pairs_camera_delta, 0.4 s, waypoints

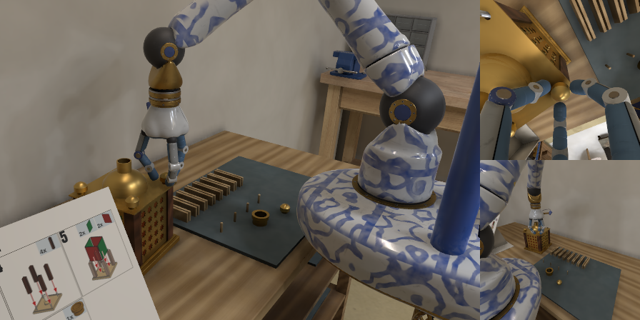R -151 30 870, -6 92 39, 100 8 -3, 29, tips 0 -22 147, 20 12 147, -20 11 147. Base. Camera 542, 6 -92 -39

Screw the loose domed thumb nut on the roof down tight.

position x=+0 y=+0 z=+0 rotation rx=+1.1 ry=-15.9 rz=-6.8 grip=+1 thumb thumb_x=+0 thumb_y=+1 thumb_z=+0 index index_x=+0 index_y=+0 index_z=+0 middle middle_x=+0 middle_y=+0 middle_z=+0 | base forward=+0 left=+0 turn_left=+0.0
